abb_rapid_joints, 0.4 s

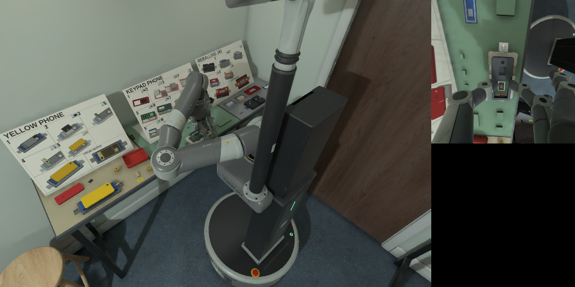R joints -76 93 -108 136 -53 -130 -15, 415 56 65, 2 0 -100, -100 -4 -2, 20, tips 0 -23 176, 30 100 173, 0 21 179, -30 101 174. Torso joints 660. Base. Camera -309 568 859, 53 -46 -72, -65 -76 0
MoveAbsJ [-76.3,92.9,-107.9,135.9,-52.6,-130.5,-15.0], vmax, fine, tool0;
g_MoveTo 20.2;
Set_thumb [0.0,-22.6,176.2];
Set_index [30.3,100.4,173.4];
Set_middle [0.0,20.9,178.6];
Set_ring [-30.3,100.6,173.8];
Set_torso [659.9];
Set_base [0.0,0.0,0.0];

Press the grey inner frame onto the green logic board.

MoveAbsJ [-76.6,93.5,-105.7,135.3,-51.8,-130.0,-14.2], vmax, fine, tool0;
g_MoveTo 5.3;
Set_thumb [0.0,-17.4,174.4];
Set_index [30.3,100.0,173.6];
Set_middle [0.0,12.2,175.7];
Set_ring [-30.3,100.2,174.0];
Set_torso [662.0];
